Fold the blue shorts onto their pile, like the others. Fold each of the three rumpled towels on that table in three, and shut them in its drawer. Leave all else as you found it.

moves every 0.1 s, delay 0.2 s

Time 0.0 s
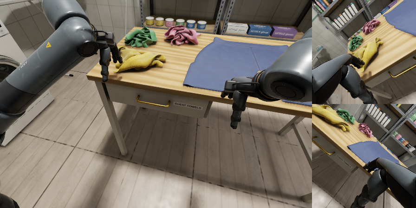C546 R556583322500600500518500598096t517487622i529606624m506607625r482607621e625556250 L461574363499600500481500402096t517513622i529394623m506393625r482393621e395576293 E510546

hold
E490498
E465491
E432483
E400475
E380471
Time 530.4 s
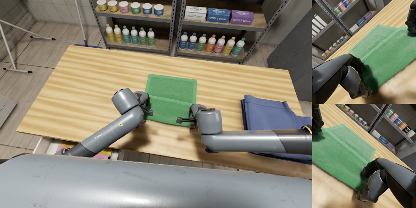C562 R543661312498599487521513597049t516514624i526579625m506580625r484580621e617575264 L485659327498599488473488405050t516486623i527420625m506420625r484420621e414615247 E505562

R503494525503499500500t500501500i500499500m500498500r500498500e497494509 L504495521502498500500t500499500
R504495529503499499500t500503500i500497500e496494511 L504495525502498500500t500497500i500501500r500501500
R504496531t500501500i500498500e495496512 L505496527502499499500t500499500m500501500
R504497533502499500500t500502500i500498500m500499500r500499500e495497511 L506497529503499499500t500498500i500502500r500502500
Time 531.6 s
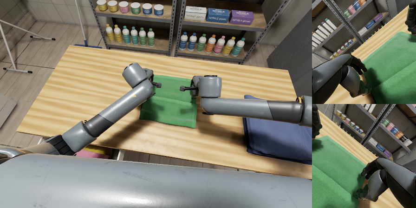C562 R548656348499600497518503598041t517518624i526575625m506575625r485575621e612572276 L491654359500600497480497402041t517481623i526425625m506423625r485424621e426615268 E505562

R504504527502500500500i500499500m500499500r500499500 L504505525502498500500t500499500m500502500
R503504525502499500500t500502500m500499500r500499500 L504505523502498500500t500497500i500501500m500501500
R503504522502499499500r500499500e491501509 L504505521502499500500t500499500m500501500
R502504516 L502503516502499500500
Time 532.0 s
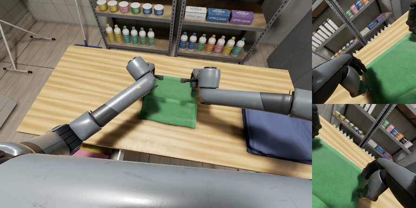C562 R549658359500600499517501599039t517519624i526574625m506574625r485574621e608573280 L493656370500600499483499402038t517480623i526426625m506426625r485426621e430613276 E505562

R502503511501500500500 L501502511
R501501506 L500502506
hold
hold
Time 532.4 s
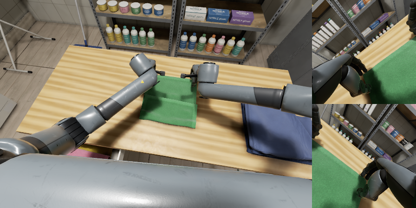C562 R550660367500600501516499599037t517520624i526573625m506573625r485574621e604574283 L495658377500600501484501401036t517479624i526427625m506427625r485426621e434611280 E505562

R500502500 L500501500
R501504501 L500503501
R501506501 L501505501
R502507502 L501507502
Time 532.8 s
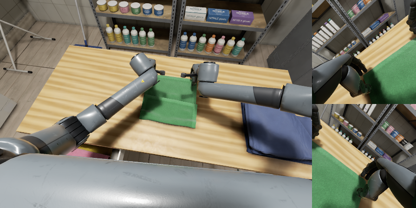C562 R551660368500600501516499599037t517520624i526573625m506573625r485574621e604574283 L495658378500600502484502401036t517479624i526427625m506427625r485426621e435611281 E505562

R502509502 L501509503
R502510502501500500500 L501510503
R503510503 L501510502
R502508503 L501508502
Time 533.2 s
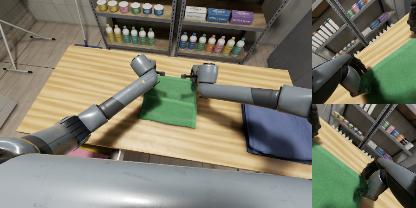C562 R551663369500600501516499599037t517520624i526573625m506573625r485574621e603576283 L495661379500600502484502401036t517479624i526427625m506427625r485426621e436611281 E505562

R501506502500501500500 L500506502
R501504501 L500504501500500499500
hold
hold
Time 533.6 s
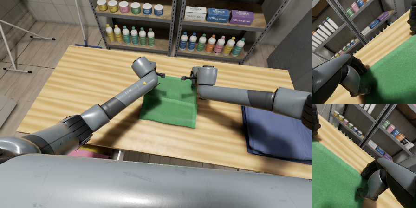C562 R552667370500600502516498599036t517520624i526573625m506573625r485574621e601579283 L495665380500600502484502401036t517479624i526427625m506427625r485426621e437611282 E505562

L500500500
hold
R500501500
L500501500
R500502500t500499500 L500503500
R500502500 L500503500
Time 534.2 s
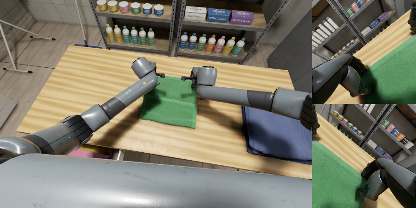C562 R552667370500600502516498599036t517521624i526573625m506573625r485574621e601579283 L495665380501600502484502401036t517479623i526427625m506427625r485426621e437611282 E505562

R500502500 L500504500t500501500
R500503500
Rt500502500i500498500m500498500r500498500 Lt500498500i500501500m500502500r500502500
R500503499t500504499i500496499r501493500 L500504499t501495500i500502500m500501500r501506500
Rt501509498i499494498m500497499 Lt501489498i500506499m500503499
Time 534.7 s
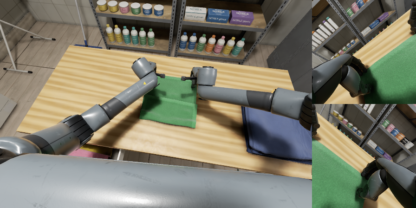C562 R553668371500600502516498599036t517520624i526573625m506573625r485574621e601579284 L495666381501600502484502401036t517480623i526427625m506427624r485426621e438611282 E505562

R500503499t501516497i499490498m500495499 L499504498t502480496i499511498m500505499r500505500
R500503499t502522494i499488497m500494498r500498500 L499504498t503474492i499515496m500508498r500503500
R500502498t502523493i499487497m500493498r500498500 L499504498t502477492i499514496m500508498r500503500
R500502498t502518493i499489497m500493498r500497500 Li499510497m500508498r500504500
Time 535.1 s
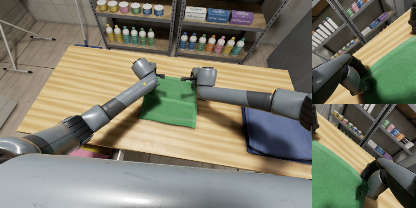C562 R552668370500600502516498599020t517531622i525565623m506569624r486567621e601579284 L495666380501600502484502401018t518467621i525435623m506431624r486433621e438611282 E505562

R500502498t501511496i499491498m500494499r500495500 L499503498t501490497r500504500
Rt501511496i499490498m500495500 L499503497t501490496i499509497m500506499r500504500
R500502498t501512496i499489497m500495500r500496500 L499504497t501489496i499511497m500506499r500504500
R500503498t502514494i499488496m500495499r500496500 Lt501488495i499512497m500506499
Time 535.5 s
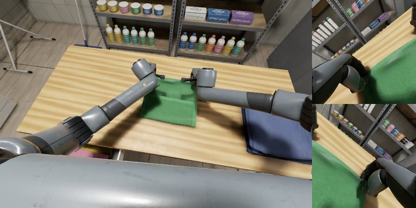C562 R552669369500600502516498599002t518542619i525560623m506562622r486563621e601580283 L495666380501600502484502401002t518457619i525439623m506437622r486437621e437611281 E505562

R500503498i499487496m500495499r500496500 L499504497t501487495m500506499r500503500
R500503498t502515494m500495499 L499505497t502486494i499513496m500507499r500503500
R500504497t502516493i499486495m500495499r500498500 L499505497t502485493i499514495r500503500
Rt502517493i499485495m500494499r500498500 L498505497t502484493m500507498
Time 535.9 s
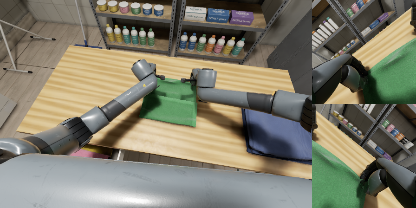C562 R552668369500600502516498599001t518543619i525560623m506560622r486559621e601580283 L495666379501600502484503401001t518457619i525440623m506439623r486440621e437611281 E505562

R500504497t502517492m500494498r500498500 L498505497i499515495m500507498r500502500
Rt502518492i499484494r500498500
R500504498i499484494m500494498r500498500 L498505498t502483493m500508498
Rt502519492 Lt502482492i499516494m500508497r500502500
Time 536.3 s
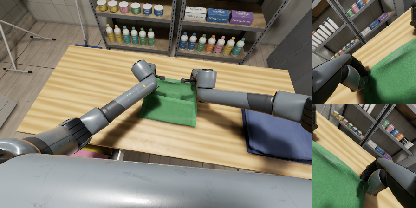C562 R552668368500600503516497599000t518543620i525559624m506558623r487556621e602580282 L495666378501600503484503401000t518457620i525440624m506440624r487443621e437612280 E505562

Ri499483494 Lm500508497
Rm500493498r500499500 Lm500509497
Rt502519491 Lr500501500
R501504499t502520491i499482493m500493497r500498500 Li499517494
Rm500493497 Lt502481491
Lr500501500
Lt502480491i499517493
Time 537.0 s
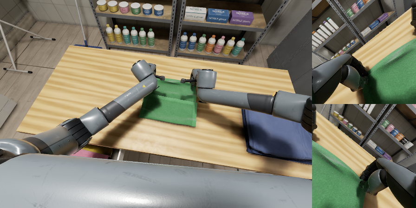C562 R552668368500600503516497599000t518543621i525559625m506558624r487554621e602580282 L495666378501600503484503401000t518457620i525441624m506441624r487446621e437612280 E505562

R500504499i498481493m500492497 Lm500509496
R500503499 Lr500501500
R500501498499499500500t502521490 L498503498499501501500
R500497497r500499500 L498499496
R500492495500498499500 L497494494500501501500i499518493
R500486493501498499500i498481492 L497489493501502501500t502480490
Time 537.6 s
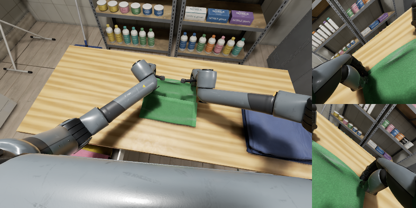C562 R552668368500600502516498599000t518542621i525559625m506557624r487553621e602580282 L495666378501600503484503401000t518457621i525441625m506441624r487447621e436612280 E505562

R500482490502498500500t503522489r500499500 L498484491501503500500
R499481488502498500500 L498482489501502500500t502479490m500509496
R498482486502498499500 L498483487502501500500
R498483485 L498484486503501500500
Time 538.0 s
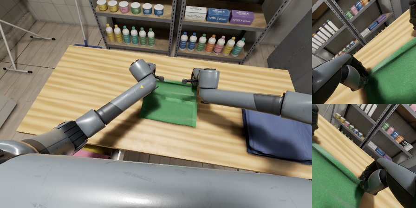C562 R552663364501600504513496599000t518542621i525559625m506557624r487552621e606577279 L494661374500600503481503402000t518457621i525441625m506442624r487447621e433612277 E505562

R498484484502499500500e510490493 L497486485502501500500r500501500
R497486483503499500500 L497488484502501500500
R497489482503500499500m500492496 L498490483503501500500
R497491480503500499500 L498492481504500499500
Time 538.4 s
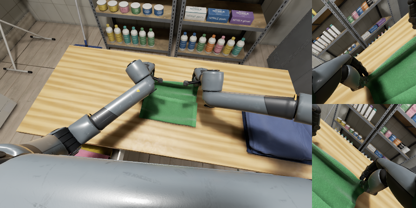C562 R551655358501600507511493599000t518542621i525559625m506557624r487551621e611573276 L493654368501600507479507402000t518457621i525441625m506442624r487448621e428614272 E505562

R497492479504500499500 L497493480504500499500
R496494477504500499500 L497495480504500500500
R496496477504500500500t503522490 L497497480504500500500
R496499478504500500500e505501490 L497499480504500499500e489502481
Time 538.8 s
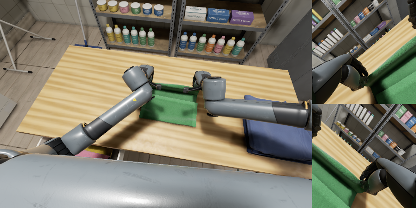C562 R550651350502599511511488599000t518542621i525559625m506557624r487551621e615572271 L492651362501599512479512403000t518457621i525441625m506442624r487448621e424616264 E505562

R497503478504500499500 L497502480504500499500
R497506479504500499500 L497505481504500499500m500510496
R497510479505500499500 L497508481505500499500
R496512479505500499500 L498510481505501499500
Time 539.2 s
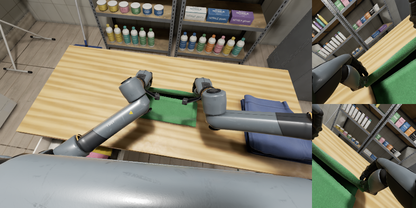C562 R548649340503598519511481598000t518543621i525559625m506557624r487551621e617573266 L491650352502598519479519404000t518457621i525441625m506442624r487448621e420617256 E505562

R497513480504500499500 L498512482504501500500i498519492
R498514482504500500500 L498513484504500500500
R497517484504500500500e497510495 L498515486504500499500
R497518486504500499500 L498516487504500499500
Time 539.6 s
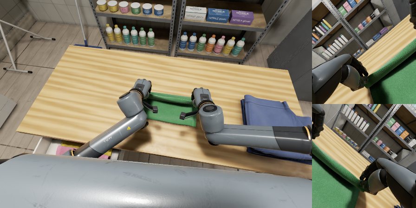C562 R546654331505597526510474596000t518543621i525559625m506557624r487551621e617578261 L489654345503597525479526406000t518457621i525441625m506442625r487448621e418617245 E505562

R498517490503500499500 L498516490503500499500
R499516492503500500500 L499515492503500499500e500499490
R499512495 L499512495
R500509496501500500500 L499508497501500500500
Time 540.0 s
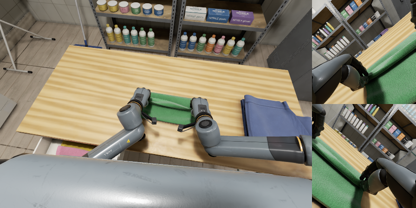C562 R545660326506595531510469594000t517543621i525559625m506557624r487551621e615583259 L488660340504595531479531407000t518457621i525441625m506442625r487448621e418617237 E505562

R500505499 L500504499
R500502500 L500502500
hold
hold
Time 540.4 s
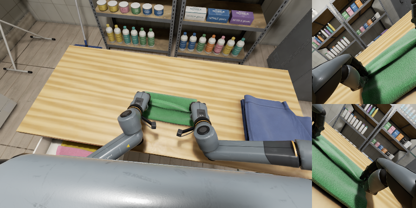C562 R545665324505594533510466594000t517543621i525559625m506557624r487551621e614586258 L488664338505594533480534408000t518457621i525441625m506442625r487448621e418617235 E505562

R501498500498499500500 L500497500498500500500
R500496499496499500500 L500494500497500500500
R500496500t502515493i499485494m500494497r500501500 L500495500497500500500t501486494i499515495m500507497r500498500
R500497500498500500500t500502499i500494497m500499499r499506500 L500496500t500499500i500506498m500502499r499494500
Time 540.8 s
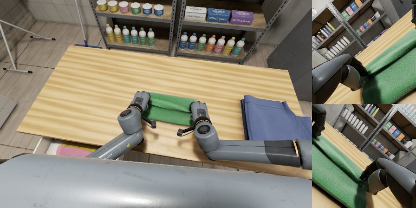C562 R545665323505595532509468594000t517543621i525559625m506557624r487551621e615585258 L488663338505595532480532407000t518457621i525441625m506442625r487448621e418617236 E505562

R500498500498500500500t499490502i500502499m500504500r499510500 L500497500498500501500t499510502i500498499m500497499r499493500
R501499500498500500500i500501499m500503500r499507500 L500498500t499510502i500499499m500498499r499493500
R501499500t499485502i501506500m500507500r499508500 L500498501499500500500t499515502i501492500m500493500r499491500
R500499500498500501500t500493501i500504500m500503500r500503500 L500499501498500500500t499507501i500496500m500497500r500496500
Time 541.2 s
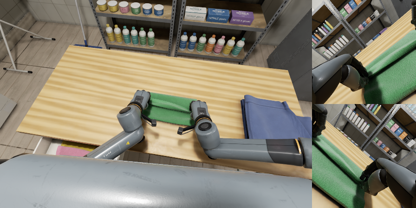C562 R545664323505596528509471595004t517539622i525559624m506559624r486558621e615584258 L488662338504596528479529406003t518461622i524442624m506441624r486443621e417617237 E505562

R499499500t500492500i501507500m500507500r499507500 L500499501t500508500i501493500m500493500r499493500
R499499501498500500500t500498500i500502500m500502500r500503500 L500499500498500500500t500502500i500497500m500498500r500497500
R500499501t500494500i501507500m500507500r499508500 L500499500498500500500t500506500i501493500m500493500r499493500
R500499500499500500500t500498500i500503500m500503500r500503500 L500499500t500502500i500497500m500497500r500497500
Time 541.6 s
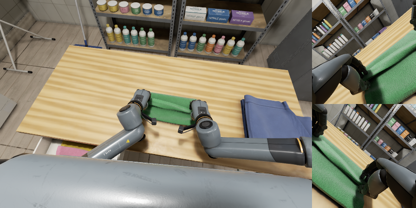C562 R545663323504596526510474596019t517529623i525564624m506564624r486563621e616583258 L488662338504596526479527406019t517471623i525436624m506436624r486436621e417617238 E505562

R500499500498500501500t500493500i501507500m500507500r499507500 L500499500499500501500t500507500i501493500m500493500r499493500
Rt500498500i500502500m500502500r500502500 L500499500498500501500t500503500i500498500m500498500r500497500
R500499500498500500500t500493500i501507500m500507500r499507500 L500499501498500500500t500507500i501493500m500493500r499493500
Rt500497500i500502500m500502500r500502500 L500500501498500500500t500503500i500498500m500498500r500498500
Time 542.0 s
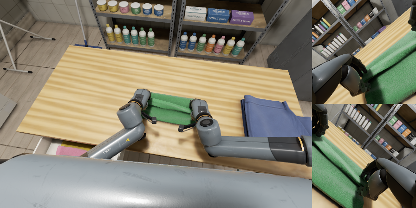C562 R545663323504597523510477597032t516523623i526571624m506571624r485571621e616582259 L488661338503597524479524405032t517477623i526429624m506429624r485429621e417617239 E505562

R500499501499500500500t500492500i501507500m500507500r499507500 Lt500507500i501493500m500493500r499493500
R500500501498500500500m500506500r499506500 L500500500499500500500t500506500m500495500
L500499500499500500500
Rm500502500 L500499500r500498500
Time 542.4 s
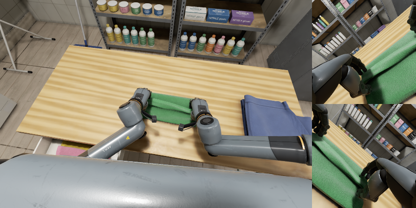C562 R545663323504598521510479597043t516517623i526576624m506576624r485576621e616582259 L488661338503598521479522405043t517483623i526424624m506423624r485423621e417617240 E505562

hold
hold
R499499501498500501500 L501500500498500500500
R499499502496501501500r500499500 L502499501496499500500
R498498504494501501500 L504498503494499501500
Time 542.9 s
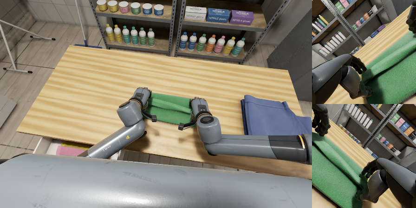C562 R545663323504598520510480597049t516514623i526579624m506580624r484580621e616581259 L488661338503598521479521404049t517486623i526421624m506420624r484420621e417617241 E505562

R497498505492501502500t501501500m500499500 L505498503492499502500t500499500r500501500
R496498505490501502500 L505499503489499502500
R496498504489501502500e498491514 L505499502488499501500
R495499503488501502500e497492514 L505499501488499501500
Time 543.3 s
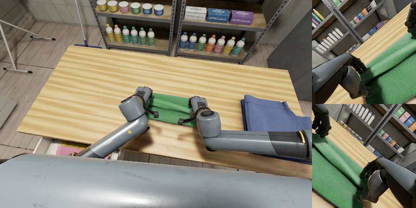C562 R544662325502599511511489599049t516514623i526579624m506580624r484580621e616580261 L490660338502599512480512403049t517486623i526421624m506420624r484420621e419617245 E505562

R496500501488501502500e497493512 L503500500488498502500
R497500499490501501500e497496509 L502500498490498502500
R497500496492501501500 L501500495492499502500
R497500493 L500500492
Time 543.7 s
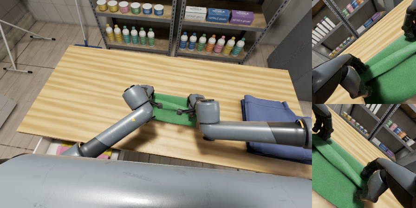C562 R542662325498600494513506599048t517515623i527579624m506579624r484580621e615577267 L492660338499600494482494402048t517486623i527421624m506420624r485421621e423618252 E505562

R498499490 L499499489
R498500487 L498500486
R498500486 L498500485
R498500485 L498500485
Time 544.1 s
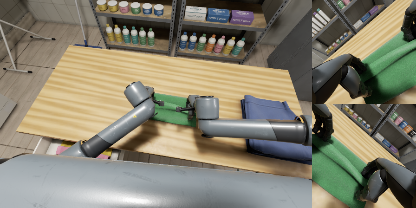C562 R541662322497599487514514598048t517515623i527579624m506579624r484580621e615577267 L492660334498599486483486402048t517486623i527421624m506420624r485421621e424618253 E505562

R498500485 L497499485
R498500486 L497500485
R498500486 L498500486
R499500487e501499498 L498500486
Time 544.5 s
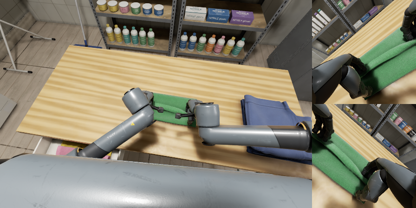C562 R540662316497599487514513598048t517515623i527579624m506579624r484580621e616578265 L491660328498599487483487402048t517486623i527421624m506420624r485421621e422618247 E505562

R498500488 L498500486
R498500488 L498500487
R498501487 L498501487499500500500
R498501488 L498500488
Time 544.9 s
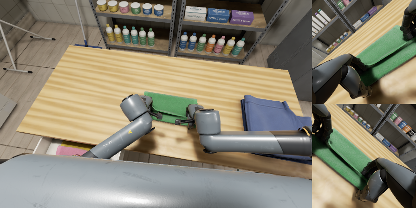C562 R539662310498599487514513598048t517515623i527579624m506579624r484580621e616578263 L490660322498599487483487402048t517486623i527421624m506420624r485421621e420618242 E505562

R498501490 L499500490
R499500493 L499500493e495498497
R499500495 L499500495
hold
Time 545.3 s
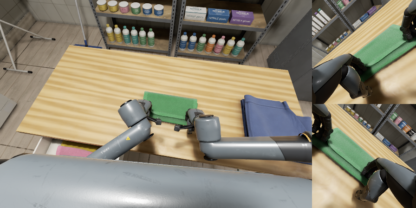C562 R538662305497599487514513598048t517515623i527579624m506579624r484580621e617579261 L489660317498599486483486402048t517486623i527421624m506420624r485421621e418617238 E505562

hold
hold
R500497500t500499500m500501500 L500496500t500501500r500499500
R501493501t500498500i500502500m500502500r500502500 L500493501501500500500t500502500i500498500m500498500r500497500
R501491503501500499500 L499492503502501500500
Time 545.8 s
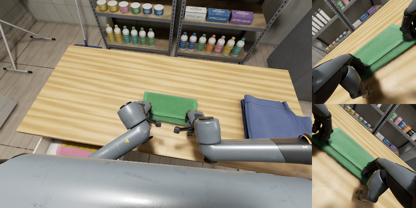C562 R538662304497599487514513598048t517515623i527579624m506579624r484580621e617579260 L489660315498599486483486403048t517486623i527421624m506420624r485421621e417617238 E505562

R501493505502501499500t500497500i500503500m500503500r500503500 L499493504503501500500t500503500i500497500m500498500r500497500
R502496508503501499500 L500496507504501499500m500498500
R503499511505500499500t500497500i500502500m500502500r500502500 L501499511505501499500t500503500i500498500m500498500r500498500
R503500516506500499500m500502500 L502500515506500499500
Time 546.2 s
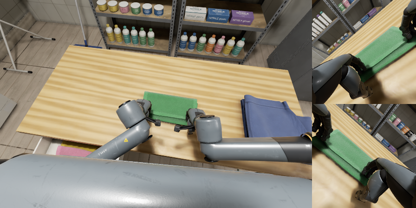C562 R538659305498599488514512598051t517513623i527581624m506581624r484581621e617578261 L488658316498599488482488402051t517487623i527419624m506419624r484419621e417616238 E505562

R504501519505501499500t500498500i500502500r500502500e498500505 L502500518505500499500t500502500i500498500m500498500r500498500
R504501520505501499500e497499507 L502501519505501499500
R503501520504500500500t500498500i500502500m500501500 L502502518504501499500t500502500i500498500m500498500
R503501516503500500500 L501502515503500499500t500501500r500499500
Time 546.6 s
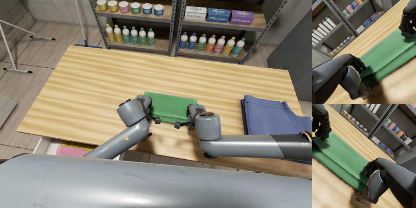C562 R540659312500600496516504599057t517510623i527583624m506584624r484583621e617578262 L489657323499600496481496402057t517490623i527417624m506417624r484416621e417617240 E505562

R502501511502501500500t500499500r500501500 L501501511502500500500
R501500506 L501500505502500500500
R501500502501500500500
L499500500
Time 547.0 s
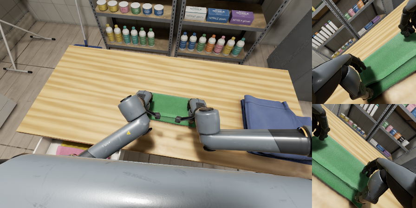C562 R541660318500600500516500599059t517509623i527585624m506584624r484584621e616578263 L490658329500600501481501402059t517491623i527415624m506415624r484415621e418617243 E505562

hold
L500500500
hold
R500503499 L500503500
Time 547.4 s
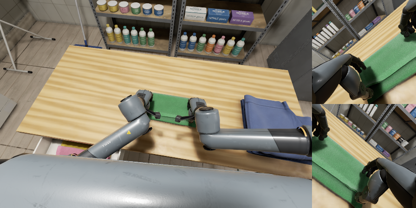C562 R542660320500600501516499599060t517509623i527585624m506584624r484585621e616578263 L490658330500600502480502402060t517491623i527415624m506415624r484415621e418617244 E505562

R500509498501501499500 L500509500501501500500
R501514497503501499500 L500514500502501500500
R501515497503501500500 L500515500502501499500
R501511498502501500500 L500511500
R500505499 L500505500501501500500
